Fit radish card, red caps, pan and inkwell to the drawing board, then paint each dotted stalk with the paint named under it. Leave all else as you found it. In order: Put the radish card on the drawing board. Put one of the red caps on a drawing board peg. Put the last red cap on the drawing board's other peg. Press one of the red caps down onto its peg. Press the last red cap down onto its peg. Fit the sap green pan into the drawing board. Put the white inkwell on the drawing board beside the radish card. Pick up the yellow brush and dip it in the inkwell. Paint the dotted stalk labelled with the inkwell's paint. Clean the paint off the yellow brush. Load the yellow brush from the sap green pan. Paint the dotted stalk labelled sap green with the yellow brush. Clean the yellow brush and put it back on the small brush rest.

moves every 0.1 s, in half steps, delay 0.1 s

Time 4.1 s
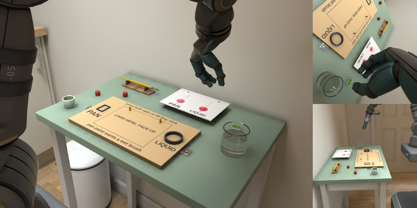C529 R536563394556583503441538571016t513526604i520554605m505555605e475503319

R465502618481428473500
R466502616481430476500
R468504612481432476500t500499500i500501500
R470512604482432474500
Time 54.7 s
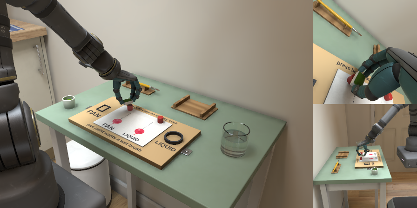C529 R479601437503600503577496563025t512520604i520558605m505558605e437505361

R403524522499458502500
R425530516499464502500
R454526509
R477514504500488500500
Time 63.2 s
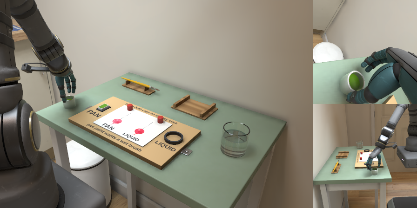C529 R434604450500600500507500600054t512506605i520573605m506572606e439506364

R503520499499500502500
R503516499
R503514499
hold
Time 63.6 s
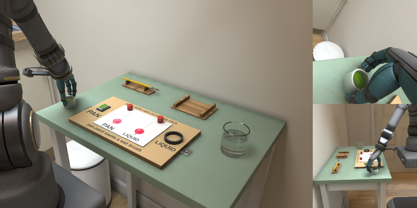C529 R434608450500600500507500600054t512506605i520573605m506572606e438507366

hold
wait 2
Rt500504500i500496500m500495500
hold
Rt500504500i500496500m500495500
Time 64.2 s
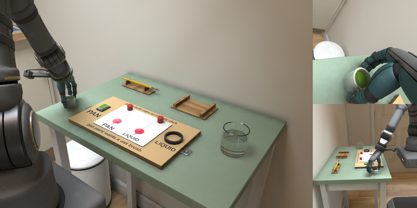C529 R434608450500600500507500600051t512507605i520571605m506570606e438507366

Rt500504500i500495500m500494500
Rt500504500i500495500m500494500
Ri500495500m500494500
Rt500504500i500495500m500494500
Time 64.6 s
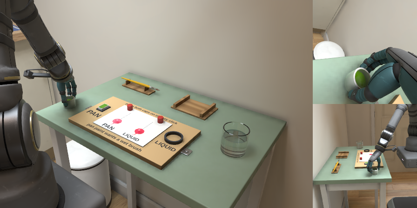C529 R434608450500600500507500600039t513512605i520565606m506563606e438507366

Rt500504500i500495500m500494500
Rt500500499i500494500m500499500
Ri500494500m500500499
Rt500502500i500499500m500497499
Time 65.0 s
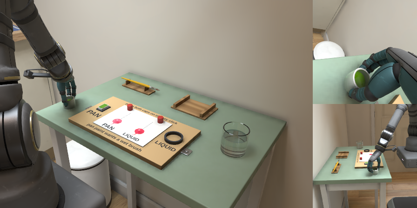C529 R434608450500600500507500600036t513512605i520560606m506560606e438507366

Rt501509499i500498499m500494498
Rt501515499i499496499m500492498
Rt501517498i499494499
R503494499i499494499m499492498
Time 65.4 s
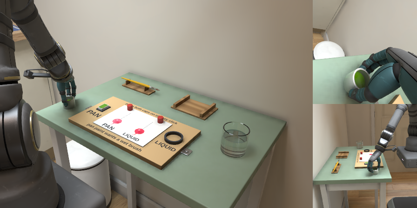C529 R434608450500600500507500600034t513513605i520560605m506559605e438507366

R504484497t500513498
R510468494500498500500t500510499i500495499m500493498
R519454490m500493498
R534448480500496500500
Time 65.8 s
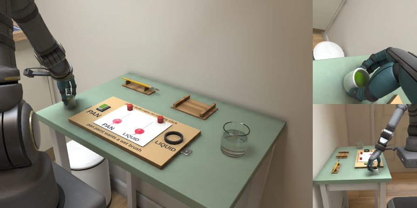C529 R435604449500600500506500600034t513513605i520560606m505559606e441506364

R550448471500496500500t500511498i499495499
R565458460500496500500t500513498
R575468455500494500500t501515497i499494498m500492497
R584482450500494500500t501516497i499493498
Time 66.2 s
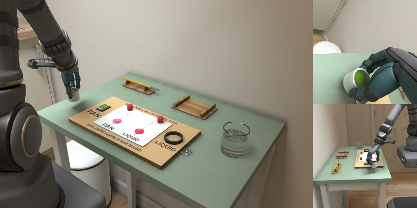C529 R443598445500600500504500600034t513513605i520560606m505559606e448502355

R591490447500494500500
R594496445500494500500
R594498445500494500500
R594500445500494500500t500511498i500496499m500494498
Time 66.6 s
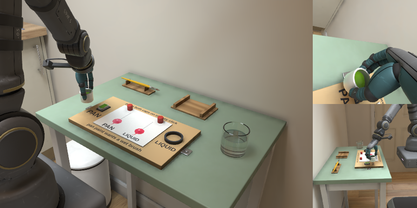C529 R458596435499600500501500600033t513513605i520559605m506559605e454501348

R594498445500494500500
R595498443500494500500
R595498443500494500500
R595500443500494500500
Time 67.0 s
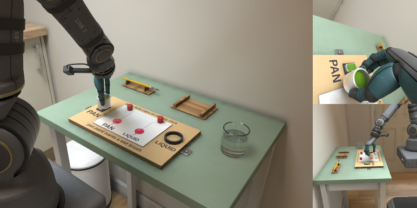C529 R471596427499600500498500600034t513513604i520559605m506559605e456500343

R594500445500494500500
R594500445500494500500
R594498445501494498500
R594500445
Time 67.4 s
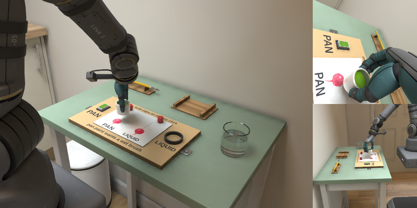C529 R486596418499600500494500600034t513513604i520559605m506559605e460501340

R593500444498494499500e545512472
R593500444498494499500
R593502444498494499500
R589506446500494500500
